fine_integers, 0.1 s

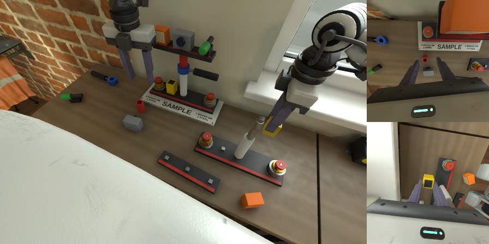R 502 -59 126, -1 0 -100, -100 -4 1, 33. L 465 370 148, -1 -1 -100, 23 -97 0, 59. Base. Head 28 54. Camera 135 34 514, 52 27 -81, 47 -88 0
50223,-5899,12594,22696,-21706,-98,3298,46548,36984,14844,31152,3582,-126,5859,0,0,0,4871,9426

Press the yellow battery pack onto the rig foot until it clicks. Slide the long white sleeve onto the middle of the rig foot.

48671,-1387,12753,22702,-21703,-100,0,47424,41982,13248,30119,8948,-3,5859,1,4,1,4863,9425
